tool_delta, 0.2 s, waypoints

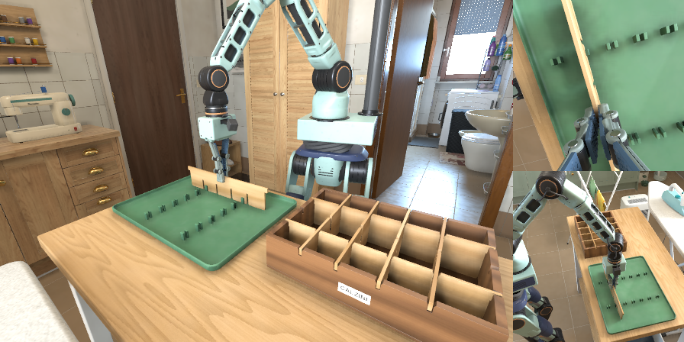R -115 288 730, 0 100 0, -61 0 -79, 4. Base. Camera 364, -1 36 93, 100 4 0

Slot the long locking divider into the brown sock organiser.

R501500460500500500496 B500500500
